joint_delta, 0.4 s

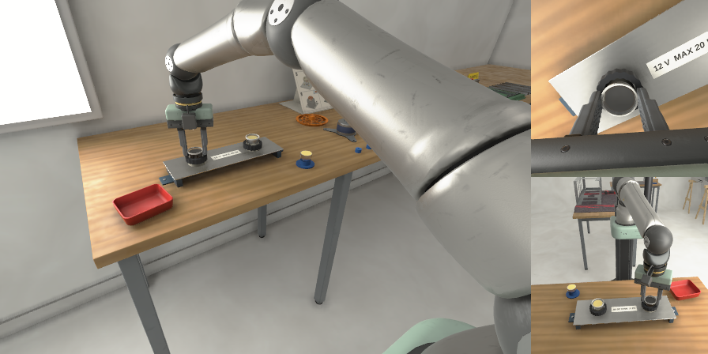R joints 13 67 33 49 -31 71 -143, 744 0 69, 0 0 -100, -41 -91 0, 41. Torso joints 507. Base. Camera 86 203 401, 71 -47 -53, -54 -84 2

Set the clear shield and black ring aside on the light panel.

R500494501498502507499494 B500500500
